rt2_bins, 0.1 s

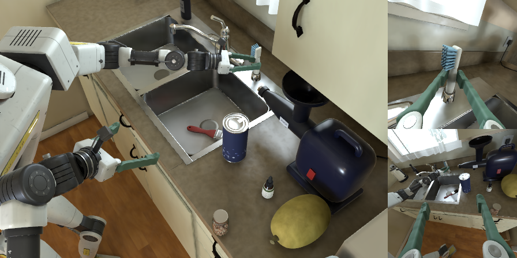R 448 47 1291, 34 78 -52, 88 -46 -13, 124. L 714 717 1006, 96 26 -14, 26 -97 0, 21. Camera 749 -482 2066, -16 60 -78, 98 20 -5

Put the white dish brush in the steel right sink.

0 128 128 128 128 128 128 0 126 125 136 128 136 125 255
